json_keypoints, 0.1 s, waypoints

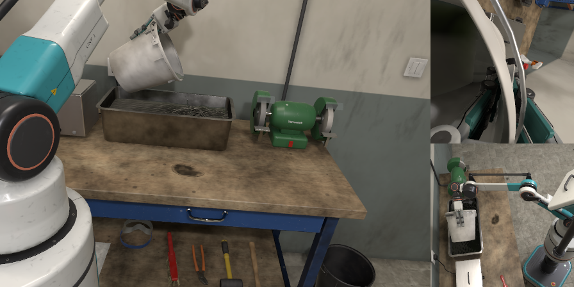R 623 522 392, -56 57 -60, -42 42 80, 6. Camera -55 -505 632, 66 58 -48, 69 -71 11
{"arm": {"points": [690.7, 453.7, 463.7, 628.5, 516.5, 381.4, 617.4, 527.6, 402.6]}}

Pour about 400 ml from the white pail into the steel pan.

{"arm": {"points": [680.7, 463.0, 475.8, 621.5, 522.5, 389.5, 612.3, 531.9, 404.6]}}
